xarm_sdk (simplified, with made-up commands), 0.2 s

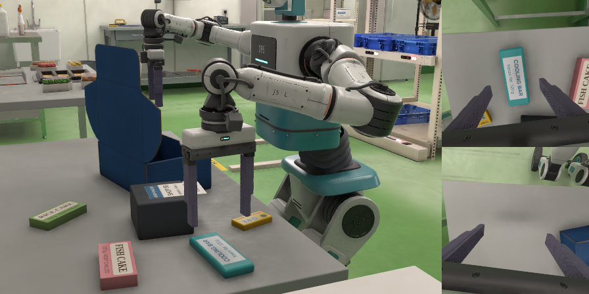R 399 -330 169, 0 0 -100, 0 100 0, 128. L 405 505 92, 0 0 -100, 98 20 0, 99. Base. Camera 648 1412 473, -25 -93 -26, -97 26 0
right.set_servo_cartesian([399.2, -329.7, 169.5, 179.9, 0.0, -180.0])
right.set_gripper_position(850)
left.set_servo_cartesian([405.2, 504.9, 91.7, -179.9, -0.3, 101.5])
left.set_gripper_position(657)
base.move(0.0, 0.0, 0.0)

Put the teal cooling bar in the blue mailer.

right.set_servo_cartesian([399.5, -329.4, 169.7, 180.0, 0.0, -180.0])
left.set_servo_cartesian([405.2, 505.0, 85.9, -180.0, -0.2, 101.6])
left.set_gripper_position(638)
